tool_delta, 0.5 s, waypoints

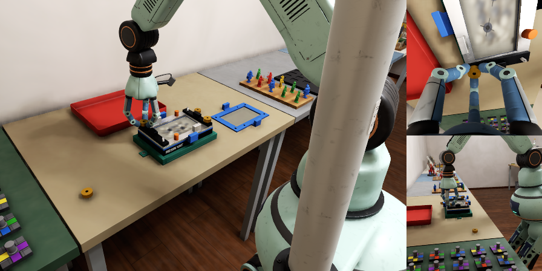R -146 430 707, 0 100 0, 0 0 -100, 19, tips 0 -17 147, 16 9 147, -16 9 146. Base. Camera 509, 4 55 83, 100 -8 0

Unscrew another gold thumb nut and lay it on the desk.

R500500500500500414485t500512495i486491493m514493493 B500500500
